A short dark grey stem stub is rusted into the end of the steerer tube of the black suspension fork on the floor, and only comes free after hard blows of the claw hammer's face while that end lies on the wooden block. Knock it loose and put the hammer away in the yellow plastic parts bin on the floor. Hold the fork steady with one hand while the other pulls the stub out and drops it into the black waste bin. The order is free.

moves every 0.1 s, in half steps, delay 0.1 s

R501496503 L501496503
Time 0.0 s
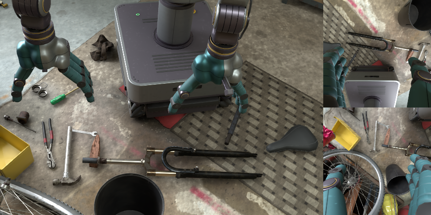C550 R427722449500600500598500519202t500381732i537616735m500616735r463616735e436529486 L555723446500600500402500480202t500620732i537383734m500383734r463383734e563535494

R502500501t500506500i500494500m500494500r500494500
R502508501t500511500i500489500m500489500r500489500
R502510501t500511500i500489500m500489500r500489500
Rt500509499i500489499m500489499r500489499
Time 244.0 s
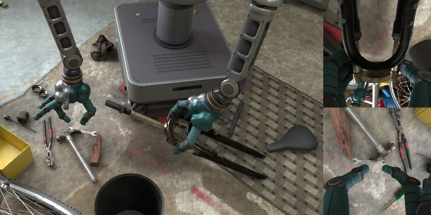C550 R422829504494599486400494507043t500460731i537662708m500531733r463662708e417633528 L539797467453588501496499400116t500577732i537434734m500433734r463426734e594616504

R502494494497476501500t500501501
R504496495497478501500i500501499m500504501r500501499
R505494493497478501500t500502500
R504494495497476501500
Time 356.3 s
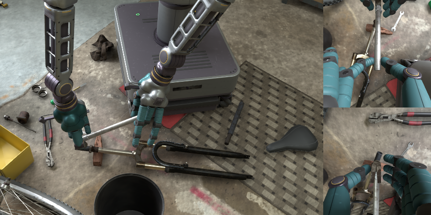C550 R436816469511599502473501596040t500465732i537532735m500533734r463533735e444625499 L495797486464593490474500597015t500524731i537363728m500481734r463376732e571614504

hold
L499496502
R501498503
hold
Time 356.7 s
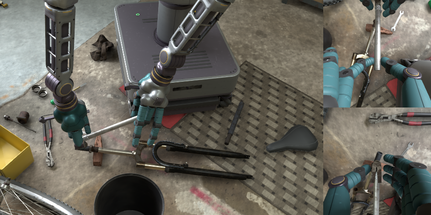C550 R436816468510599502473501596040t500465732i537532735m500533734r463533735e445624499 L495797486464593490475500597015t500524731i537363728m500481734r463376732e571614504

R501498503
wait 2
R502500501t500501500i500499500
R502504501t500504499i500497499m500498499r500498499
Rt500502500i500497500m500498500r500498500
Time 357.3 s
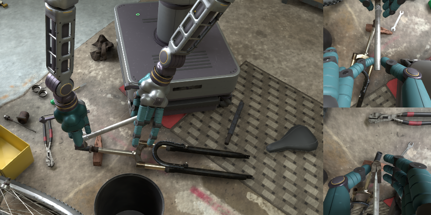C550 R436817469510599502473501596040t500465732i537532735m500533734r463533735e445625499 L495797486464593490475500597015t500524731i537363728m500481734r463376732e571614504

Rt500507500i500492500m500493500r500492500
Rt500511500i500489500m500489500r500489500
Rt500511500i500495500m500489500r500489500
Rt500505500i500495500m500495500r500495500
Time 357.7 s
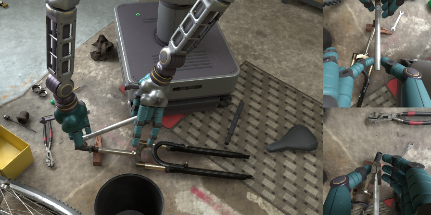C550 R436818469510599502473501596028t500471732i537525735m500527734r463526734e446626500 L495797486464593490475500597015t500524731i537363728m500481734r463376732e571614504

Ri500499500m500499500r500500499
Rt500508497i500495499m500495498r500498499
R499496502t500514494i500493498m500492497r500495498
R497490501499500502500t500515493i500493497m500491496
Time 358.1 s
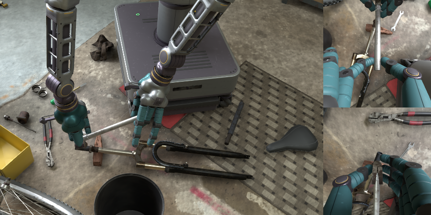C550 R436818469510599502473501596022t500475732i537520734m500525735r463520734e446626500 L495797486464593490475500597015t500524731i537363728m500481734r463376732e571614504

R496480500500500504500t500514494i500495498m500489496r500495498
R493462497499500508500t500512496r500496499 L502496501
R492444494498500510500m500487496r500495499
R491428496497500512500
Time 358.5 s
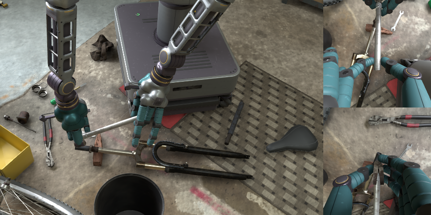C550 R435814469506600501473500596021t500477731i537514732m500526735r463519734e446622497 L495797486464593490475500597015t500524731i537363728m500481734r463376732e571614504

R493426497497500512500
R494436500498500510500
R498450499501500507500t500510496i500501500m500488496
R500468500503500503500t500509497i500501501m500489497
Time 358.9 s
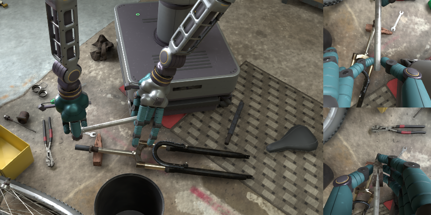C550 R433802468497600498473502596021t500477731i537514732m500526735r463520735e446606488 L495797486464593490475500597015t500524731i537363728m500481734r463376732e572614504

Rt500507498m500492498r500496498
Rt500502499i500499500m500497499r500498499
Rt500500499i500499499m500501500r500501500
R500492500500500500500t500499500i500501500m500501500r500501500
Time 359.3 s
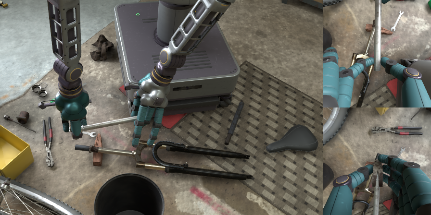C550 R433800468496600499472500596022t500476732i537514733m500526735r463521735e448603486 L495797486464593490475500597014t500524731i537363728m500481734r463376732e572614504

Rt500499500i500503500m500502500r500501500
Rt500498500i500504500m500503500r500502500
Rt500493500i500512501m500507500r500508500
Rt500493500i500512501m500504499
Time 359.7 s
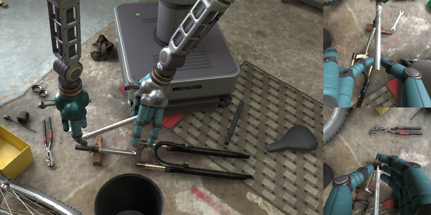C550 R433799468496600499472500596026t500474732i537517732m500529735r463523735e449603486 L495797486464593490475500597014t500524731i537363728m500481734r463376732e571614504

Rt500494500i500511502m500501499
hold
Ri500503501
Rm500499500
hold
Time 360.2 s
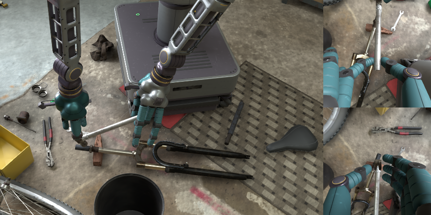C550 R433799468496600499472500596035t500467732i537529734m500531735r463530735e448603486 L495797486464593490475500597014t500524731i537363728m500481734r463376732e571614504

hold
R503514503502500496500
R505534504501500492500
R507550505503500488500
R507550503501500487500
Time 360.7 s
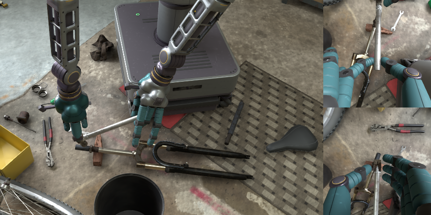C550 R434804468500600500473500596035t500467732i537529734m500531735r463530735e448607488 L495797486464593490475500597014t500524731i537363728m500481734r463376732e571614504

R507548503500500489500
R507544505500500489500
R506536502499500491500
R504526502
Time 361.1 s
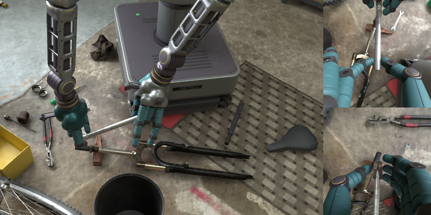C550 R436815469508600503472499596035t500467732i537529734m500531735r463530735e447621496 L495797486464593490475500597014t500524731i537363728m500481734r463376732e571614504

R504512502497500497500
R502502501
hold
Rt500503500i500498500m500497500r500496499
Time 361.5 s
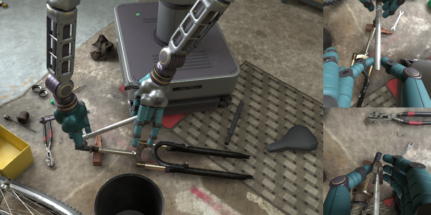C550 R436818469511599503472500596035t500467732i537529734m500531735r463530735e446626500 L495797486464593490475500597014t500524731i537363728m500481734r463376732e571614504

Rt500508500i500493500m500492500r500494499
Rt500511500i500490500m500489500
Rt500505500i500496500m500495500r500495500
Rt500501500i500496500m500502499r500496500
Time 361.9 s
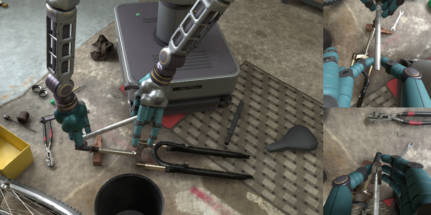C550 R436818469510599502472501596023t500474732i537522734m500525735r463525734e446626500 L495797486464593490475500597014t500524731i537363728m500481734r463376732e571614504

Rt500499500i500497500m500502499r500496500
Rt500502499i500501500m500497499r500501500
Rt500508497i500498499m500492499r500498499
Rt500515495i500495498m500489498r500495498
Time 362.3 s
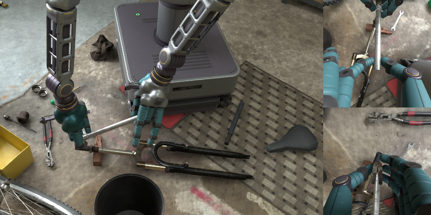C550 R436818469510599502472501596024t500474732i537521734m500527735r463522734e446626500 L495797486464593490475500597014t500524731i537363728m500481734r463376732e571614504

Rt500518493i500492497m500488496r500493497
R500494500499500502500t500516494i500494498
R498486499t500514495m500486496r500495499
R494474498498500506500t500512495r500496499
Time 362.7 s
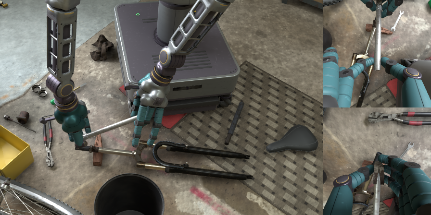C550 R436818469510599502472501596021t500478731i537514732m500527735r463519733e446626500 L495797486464593490475500597014t500524731i537363728m500481734r463376732e571614504

R491452496498500510500t500511496i500501500
R490430494497500514500t500510496i500501501m500486496r500497499
R491412490496500516500t500509496i500502501m500487496
R494410493498500514500m500488496
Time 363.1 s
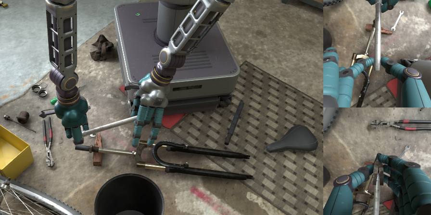C550 R434809468501600499472501596021t500478731i537515732m500527736r463520734e446616493 L495797486464593490475500597014t500524731i537363728m500481734r463376732e571614504

R500420496499500513500t500508497
R501438498503500510500i500501500
R502460501502500505500m500489496
Rt500506497m500492497r500496498
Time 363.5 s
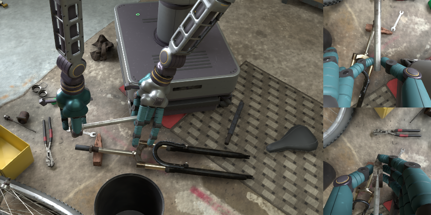C550 R433795467492600496472501596021t500477731i537516732m500526736r463522735e449599484 L495797486464593490475500597013t500523731i537363728m500482734r463376732e572614504

Rt500502499m500497499r500498499
Rt500499500m500501500r500501500
R501492498502500501500i500501500m500502500
Rt500499500i500502500m500502500r500501500
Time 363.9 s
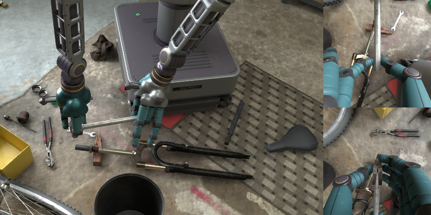C550 R433794467492600497472500596024t500475732i537516732m500527736r463523735e451597483 L495797486464593490475500597013t500523731i537363728m500482734r463376732e572614504

R502494501t500498500i500503500m500503500r500502500
Rt500492500i500511501m500506500r500507500
Ri500511502m500503499
Ri500510502m500500499
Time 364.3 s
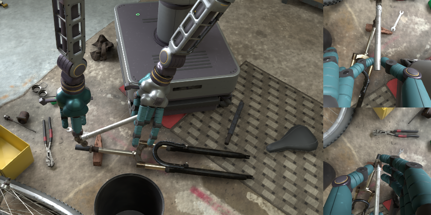C550 R433794467491600498472500596032t500472732i537522733m500532736r463527735e453597482 L495797486464593490475500597012t500523731i537363728m500482734r463376732e571614504

Rt500497500
hold
hold
R503520503500500494500i500501500
R504544506502502490500
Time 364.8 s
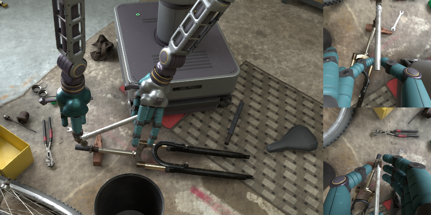C550 R433794467491600498472500596035t500467732i537529734m500531735r463530735e453597482 L495797486464593490475500597012t500523731i537363728m500482734r463376732e571614504

R504564510503502486500
R507564505502500486500e466582551
R506564507502500484500e466586557
R503562508500502485500
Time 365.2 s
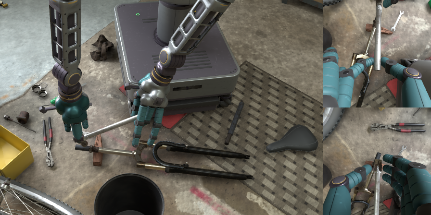C550 R435806468500600501472499596035t500467732i537530735m500531735r463530735e449610489 L495797486464593490475500597012t500523731i537363728m500482734r463376732e571614504

R504550506498502488500
R502536505497500492500
R502518501497500497500
hold
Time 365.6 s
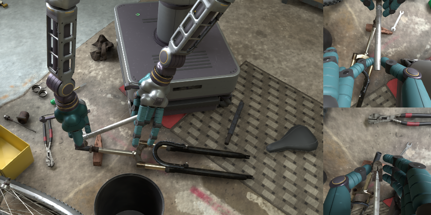C550 R436817469509600503473499596035t500467732i537530735m500531735r463530735e446625498 L495797486464593490475500597012t500523731i537364728m500482734r463376732e571614504

hold
R501494503498500499500t500503500i500497500m500497500r500497500
R501496503t500508500i500492500m500491500r500491500
Rt500501500i500499500m500499500r500499500
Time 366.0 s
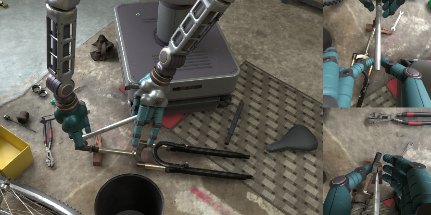C550 R436818469510599503473500596034t500468732i537530734m500530735r463530735e446626500 L495797486464593490475500597012t500523731i537364728m500482734r463376732e571614504

R500496500t500506498i500497499m500497499r500497499
Rt500512496i500494498m500494498r500494498
Rt500519493i500489497m500489497r500489497
Rt500517494m500489497
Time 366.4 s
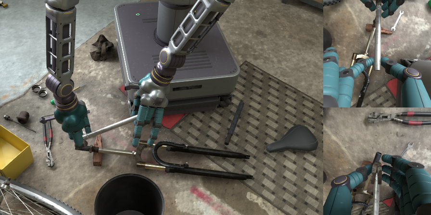C550 R436818469510599503473500596024t500474731i537525734m500526734r463524734e445626500 L495797486464593490475500597012t500523731i537364728m500482734r463376732e571614504

Ri500494498m500487496r500494498
R500492500i500497499m500485495r500494498 Lt500485495i500495497m500523490r500501501
R498486499498500504500t500513495m500484495 Lt500491497i500496497m500515494r500502501
R495474496498500506500 Lt500494498m500511496
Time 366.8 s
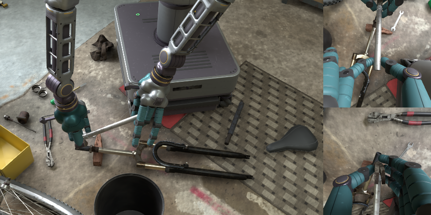C550 R436818469510599503473500596020t500479730i537515731m500527735r463520733e445626500 L495797486464593490475500597011t500522730i537363728m500483734r463376732e571614504

R492452494496500509500i500499500 Lt500497499i500498498m500504499r500501500
R489430491497498512500 Lt500497500i500503502r500499500
R492414493498498514500 Lt500506503i500476482m500493504r500459474
R495410491498498516500 Li500476481m500496504r500458474
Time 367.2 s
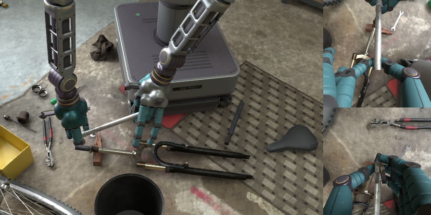C550 R434811468503600499472502596020t500479730i537514731m500527735r463519733e444616493 L495797486464593490475500597000t500517729i537360725m500492730r463378733e571614504

R500420496500500515500t500511496 Lt500506502m500498503
R501438498503500510500 Lm500502501
R503462499503500503500i500501501 Lt500498500i500497498m500502499r500499499
Lt500490497i500505504m500512495r500504503
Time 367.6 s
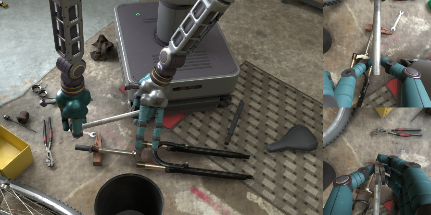C550 R433796467492600496472501596020t500479730i537514731m500527735r463520734e450599484 L495797486464593490475500597006t500523732i537337707m500489734r463336707e571614504

Rt500511497 Lt500497500i500499500m500502500r500500499
R500494500503500499500t500510497r500495498 Lt500496501i500499499r500498498
hold
Rt500510496m500486495 Lt500496500m500499501
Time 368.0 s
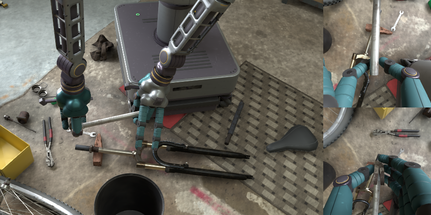C550 R433795467492600497472500596021t500478731i537515732m500527735r463520734e452598482 L495797486464593490475500597000t500519732i537335706m500492734r463337707e571614504

Rt500510496i500501500r500495498 Lt500494500
Rt500509496 Lt500501499i500495495m500493500
Rr500496498 Lt500508500m500488500
Rm500487496 Lt500513499m500484500
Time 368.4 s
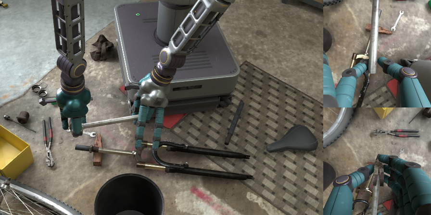C550 R433795467492600498472500596021t500477731i537516732m500527735r463520734e452598482 L495797486464593490475500597000t500516732i537340710m500488735r463335706e571614504

Lt500516500m500481500
Rt500510496i500499500m500486495r500494498 Li500494495m500484500
Lm500488499
Li500496496m500493499
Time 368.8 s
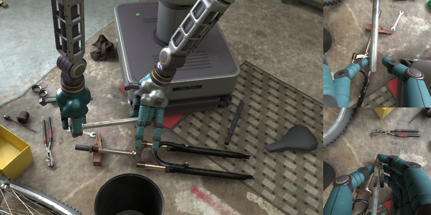C550 R433795467492600498472500596021t500477731i537516732m500526735r463521734e452598482 L495797486464593490475500597037t500532732i537337708m500467735r463335706e571614504

Li500500499m500497499
Li500501501m500503500
Lm500506501
Lm500506501
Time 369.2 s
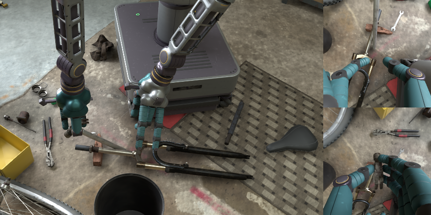C550 R433794467492600498472500596021t500477731i537515732m500526735r463515732e452598482 L495797486464593490475500597041t500533732i537335706m500464734r463335706e571614504

hold
R502492501499500502500 Lm500502500
R502490501498498504500
R504488502499496508500
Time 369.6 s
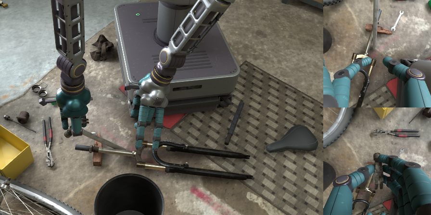C550 R433794467492600497472500596021t500477731i537515732m500526735r463515732e452598482 L495797486464593490475500597037t500533732i537336707m500469735r463335706e571614504

R503490503497496514500t500509497m500487496
R505492504496496516500
R503494503497494514500
R502494501497496512500
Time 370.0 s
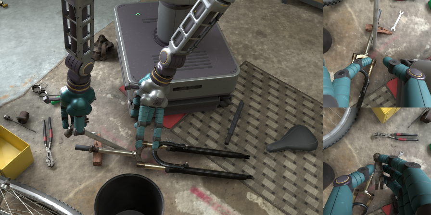C550 R433794467484598494469500595021t500478731i537515732m500527736r463515732e459597480 L495797486464593490475500597036t500533732i537336707m500469735r463335706e571614504

hold
R503494503500498504500t500507497m500485495r500501500
Rt500507498i500501501
hold
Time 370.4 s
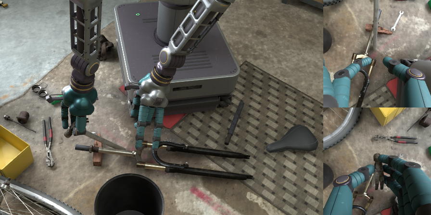C550 R433794467480598493467500594021t500478731i537515732m500527736r463515732e465598479 L495797486464593490475500597036t500533732i537336707m500469735r463335706e571614504

R500492500 Lt500501500m500499500
Rt500514495i500496499m500483494r500497500
Rt500515494i500496498m500482494r500496499
R500492500502500494500t500516494i500496498r500496499 L507482503498500504500
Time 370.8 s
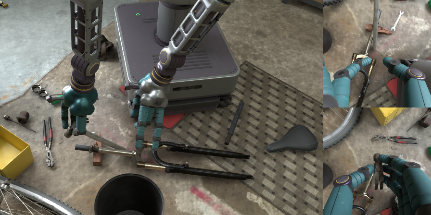C550 R433794467480598493467499594020t500478731i537515733m500527736r463514732e466598479 L495797486464593490475500597038t500534732i537336707m500468735r463335706e571614504

R498492499505500487500i500497499m500480493r500497499 L516462509497498507500
R494490500508500480500 L525436512497496512500
R494490500508500475500 L530420517498494516500
R492488499508502471500m500479493r500499500 L534412516497494518500
